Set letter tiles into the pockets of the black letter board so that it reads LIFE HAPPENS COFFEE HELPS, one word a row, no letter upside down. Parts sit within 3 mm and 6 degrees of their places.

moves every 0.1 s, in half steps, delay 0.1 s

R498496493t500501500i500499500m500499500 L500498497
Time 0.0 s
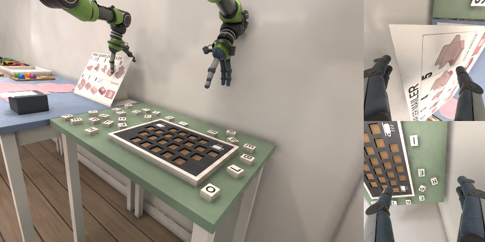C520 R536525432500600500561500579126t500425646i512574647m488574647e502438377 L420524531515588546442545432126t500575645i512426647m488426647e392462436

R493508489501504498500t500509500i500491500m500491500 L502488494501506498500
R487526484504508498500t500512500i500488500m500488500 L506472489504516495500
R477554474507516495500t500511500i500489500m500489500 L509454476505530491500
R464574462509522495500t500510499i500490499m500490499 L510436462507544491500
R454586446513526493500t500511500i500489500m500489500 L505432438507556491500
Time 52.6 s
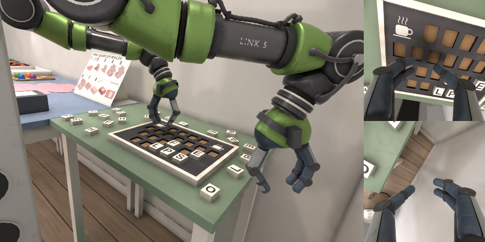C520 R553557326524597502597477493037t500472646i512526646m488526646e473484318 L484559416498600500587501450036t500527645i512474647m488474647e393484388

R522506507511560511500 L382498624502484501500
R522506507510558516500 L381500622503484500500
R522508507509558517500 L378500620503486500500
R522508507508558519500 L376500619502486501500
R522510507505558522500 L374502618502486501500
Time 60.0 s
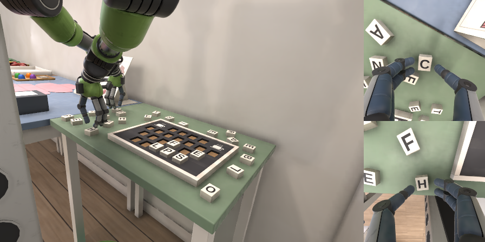C520 R427564407502600499588498453039t500471646i512527647m488527647e482476330 L427566475499600498530502595039t500529645i512473647m488473647e408476381

hold
R498504499
hold
hold
hold
R501508496
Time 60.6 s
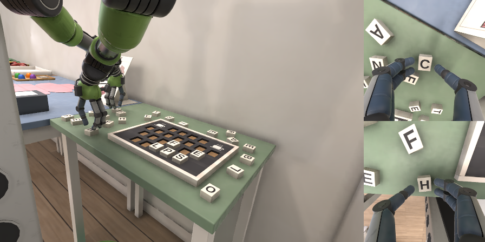C520 R427566407502600499588498453039t500471646i512527647m488527647e482476331 L427566475499600498530502595039t500529645i512473647m488473647e408476381

R501516496502498501500
R501522496
R501522496
R501518496500500500500
R500512497
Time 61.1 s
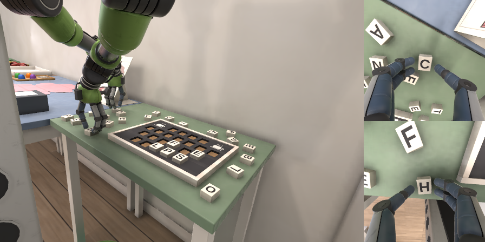C520 R427570407502600500589498454039t500471646i512527647m488527647e481476332 L427566475499600498530502595039t500529645i512473647m488473647e408476381

hold
hold
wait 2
R501502498t500506500i500495500m500495500
hold
Rt500506500i500495500m500495500
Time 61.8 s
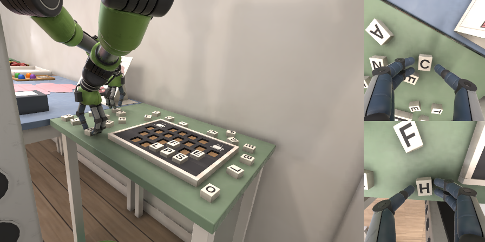C520 R427571407502600500589498454034t500474646i512525647m488525647e481476332 L427566475499600498530502595039t500529645i512473647m488473647e408476381

Rt500502499i500499500m500499500
Rt500507498i500496499m500496499
R500498497t500512496i500492498m500492498
R500488497t500514495i500489497m500489497
R500476497t500512496
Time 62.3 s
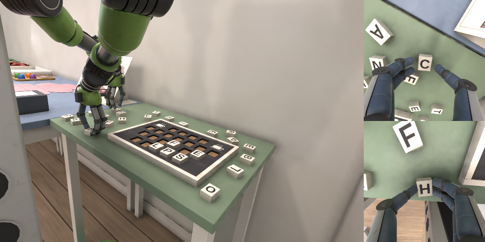C520 R427571407502600500589498454026t500480645i512522646m488522646e481476332 L427566475499600498530502595039t500529645i512473647m488473647e408476381

R500460497t500511497
R504446498t500510497
R519444505502502501500t500509497i500491497m500491497
R541448512502504501500t500509497i500492498m500492498
R572460521504508501500t500508498
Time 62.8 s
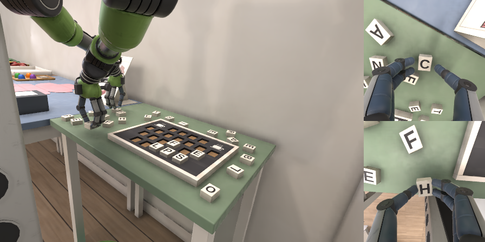C520 R428562407501600500588499453025t500480645i512522646m488522646e484477328 L427566475499600498530502595039t500529645i512473647m488473647e408476381

R602470532509512502500i500493498m500493498
R626482538509514502500
R639488543510514503500t500507498
R645498545512514501500i500494498
R645504545512516501500m500494498
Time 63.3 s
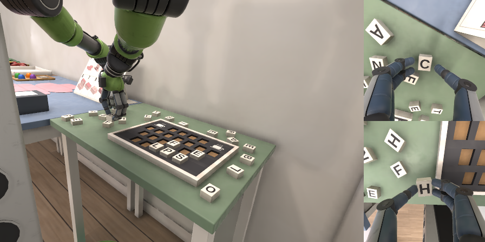C520 R450557414499600505584503446026t500479645i512522646m488522646e488477322 L428566475499600498530502595039t500529645i512473647m488473647e408476381

R633512541512514501500t500506498
R617516536509512502500
R587522528507510501500t500507498
R561526520
R534530509503504500500t500509497i500493498m500493498
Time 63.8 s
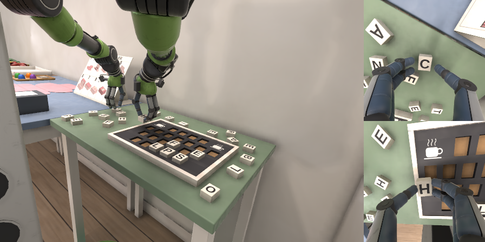C520 R473560422498599511579508440026t500479645i512522646m488522646e489477324 L428566475499600498530502595039t500529645i512473647m488473647e408476381

R518528504
R506520499
hold
hold
hold
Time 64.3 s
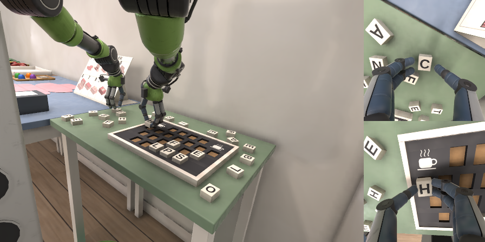C520 R476565423498599512579509439025t500479645i512522646m488522646e489477326 L428566475499600498530502595039t500529645i512473647m488473647e408476381

hold
R498504499500500497500 L501506498
R498510499498500496500 L501514498500502500500
R500512497495500493500 L501520498
R501510496491500495500 L501520498
R498512499484500495500 L500518497
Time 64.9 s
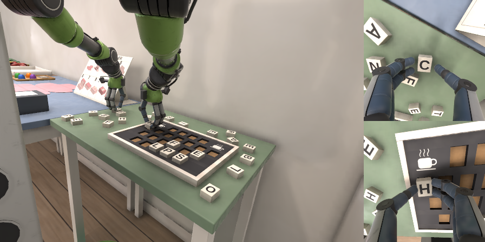C520 R476567423501600510579505439025t500479645i512522646m488522646e489477328 L428569475499600498531502595039t500529645i512473647m488473647e408476382

R498512503477500494500 L498512499
R498508506478500495500
hold
R500502500
Rt500509497i500491497m500491497
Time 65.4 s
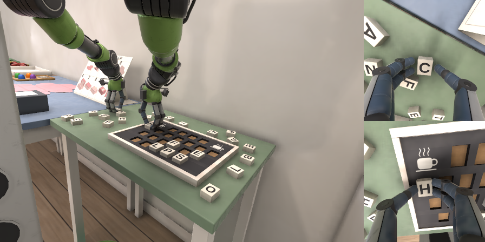C520 R476568424503600498579496439025t500480645i512522646m488522646e488476335 L428571475499600498531502595039t500529645i512473647m488473647e408476383

Ri500490497m500490497
Rt500510497
Rt500507498i500492498m500492498 Lt500496500i500504500m500504500
Rt500503499i500497499m500497499 L501500498t500495500i500505500m500505500
R500500497t500499500i500501500m500501500 Li500505500m500505500
R500498497t500498500i500502500m500502500 Lt500495500i500505500m500504500
R500492497t500496500i500503500m500503500 Lt500494499i500505499m500505499
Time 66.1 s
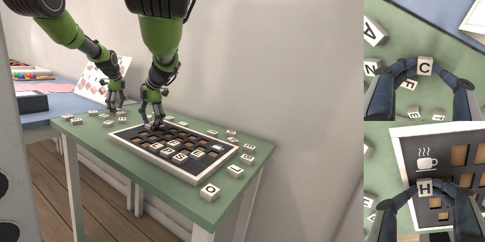C520 R476568424503600498579496439027t500479644i512524646m488523646e488476335 L428571475499600498531502595030t500524645i512477647m488478647e408476383

R500478497t500495500i500504500m500504500 Lt500487496i500510497m500510497
R502462497t500492501i500506500m500506500 L498496499t500484494i500513496m500513496
R515460497t500493501 L500488497t500487495i500511496m500511496
R532468498 L500476497t500488496i500511497m500511497
R556476500 L500460497t500489497i500510497m500510497
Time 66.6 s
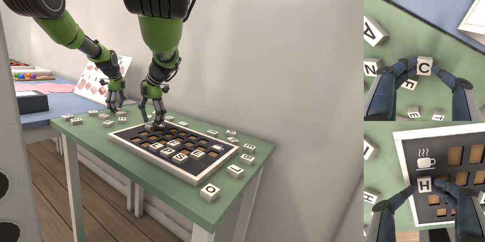C520 R477563424503600498579496439042t500470645i512530646m488530646e489476333 L428570475499600498531502595024t500521645i512479646m488479646e408476382

R573482501502500501500 L502446497500502500500t500490497
R590484502t500499500 L519444489503514500500i500509497
R598486501 L540450478503528500500t500490497m500509498
R601490501 L568462462504550501500t500491497
R603492502 L591474449504568501500i500508498
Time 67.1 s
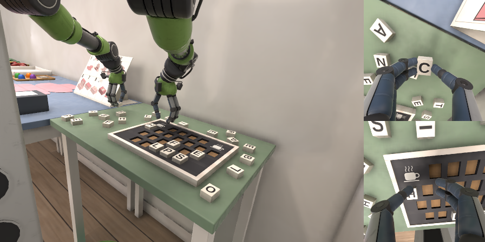C520 R493560424502600499579497438045t500469645i512530646m488530646e491476334 L431561473499600500539501592025t500521645i512479646m488479646e406475378

R604496500500502500500 L605482438506582502500
R604498500 L611486427506590502500m500508498
R604500500 L610490416505596504500t500492498
R604504500500500500500 L603492405505598504500i500507498
R604506503 L593494395505598504500m500507498
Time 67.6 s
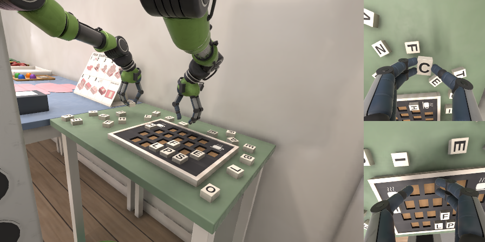C520 R511559425502600499578498438045t500469645i512530646m488530646e496475338 L449558462497600504579500562025t500522645i512479646m488479647e400474376

R603510502502500501500 L581498383503598505500t500492498
R593512502 L570502372502598507500t500493498i500506498
R581514500 L562506363502598507500
R561514500 L551510354501596508500m500506498
R544516499 L541512351501594508500
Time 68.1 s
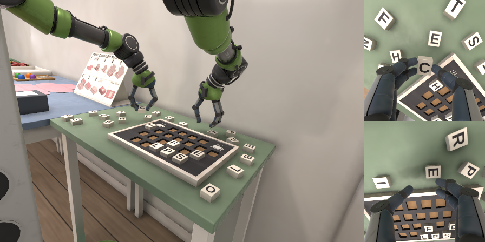C520 R532562425501600499578499438045t500469645i512530646m488530646e506471347 L467558437496599510600505493025t500522645i512479646m488479647e389473380

R526518500 L529516360501584508500
R513520500 L521520376501572508500
R504516498 L514524401499556507500
L510524426499540504500
L505526455498524503500
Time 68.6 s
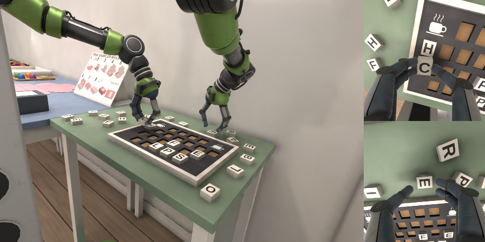C520 R537565425501600499578499438045t500469645i512530646m488530646e508470350 L472561414496599514585511448025t500522645i512479646m488479647e384473387

R498500499500502500500 L503526477499512502500
L500518490
hold
hold
hold
